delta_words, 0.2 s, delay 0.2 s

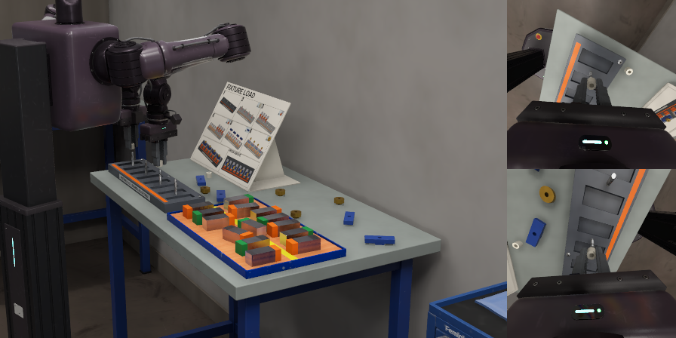R -284 659 2342, 0 100 0, -66 0 -75, 16. L -399 658 2545, 1 100 0, 66 0 75, 16. Base. Camera 744, 0 28 96, 100 0 0

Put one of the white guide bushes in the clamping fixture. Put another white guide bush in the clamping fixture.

R right 1 down 1 near 3 tipaway 0 close 16 L right 1 down 2 near 2 tipaway 0 close 16 B500500500
